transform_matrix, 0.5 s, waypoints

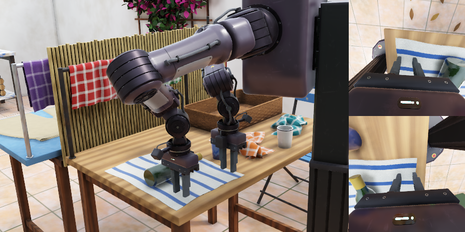R 204 28 37, 0 1 -100, -95 31 0, 30. L 274 222 31, 0 0 -100, 95 -32 0, 30. Camera -248 1131 583, 48 -83 -29, -87 -49 -5
right matrix: -0.309 -0.951 0.000 0.204 -0.951 0.309 0.009 0.028 -0.009 0.003 -1.000 0.037; gripper: 0.030
left matrix: 0.316 0.949 -0.003 0.274 0.949 -0.316 -0.001 0.222 -0.001 -0.002 -1.000 0.031; gripper: 0.030

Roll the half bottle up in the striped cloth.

right matrix: -0.307 -0.952 0.001 0.203 -0.952 0.307 0.010 0.028 -0.010 0.003 -1.000 0.033
left matrix: 0.311 0.950 -0.003 0.274 0.950 -0.311 0.000 0.222 -0.001 -0.002 -1.000 0.031
